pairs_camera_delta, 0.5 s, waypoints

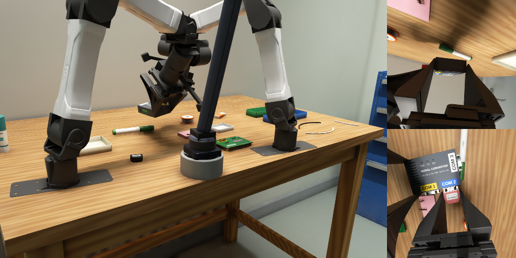R -104 -92 1043, -28 96 10, -65 -27 71, 30. L -89 -56 967, -46 58 67, -69 23 -68, 61. Camera 313, 3 -96 -28

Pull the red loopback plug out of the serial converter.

R: position x=+0 y=+4 z=+0 rotation rx=-0.8 ry=-0.6 rz=-1.1 grip=-5 | L: position x=+1 y=+2 z=-1 rotation rx=+0.2 ry=-0.1 rz=-0.1 grip=-4
